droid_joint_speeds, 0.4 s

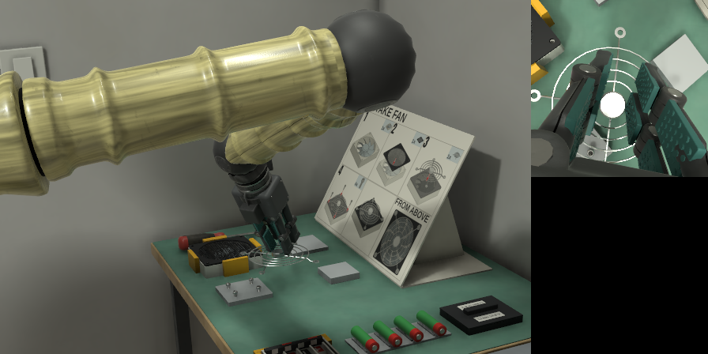R joints 99 27 63 109 -122 -54 -103, 762 39 87, 47 17 -86, 35 -94 0, 25. Torso joints 678. Base. Camera -108 -1119 631, 56 78 -28, 80 -60 -6

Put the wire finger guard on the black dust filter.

[-0.05, -0.29, 0.08, -0.09, 0.01, -0.11, 0.17, 1.00, 0.000, 0.000, 0.000, 0.000]
